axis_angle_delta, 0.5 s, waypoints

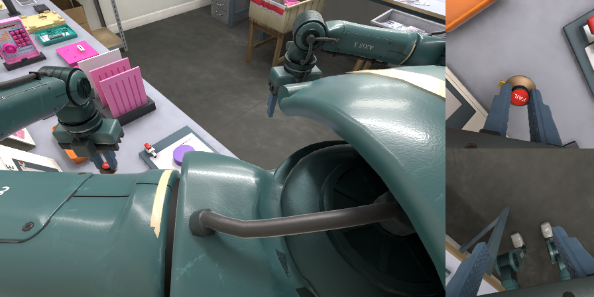R 464 -2 898, -1 1 -100, -1 -100 -1, 74. L 410 459 870, 0 0 -100, -27 -96 0, 20. Base. Camera 22 305 1328, 62 -19 -76, -26 -97 4

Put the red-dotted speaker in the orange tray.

right position: 0.0 0.0 0.0; rotation: -0.09 -0.24 0.97 0.6
left position: -1.0 0.7 0.0; rotation: 0.29 0.31 0.91 0.2; gripper: 0.0
base: 0.1 0.0 -1.1
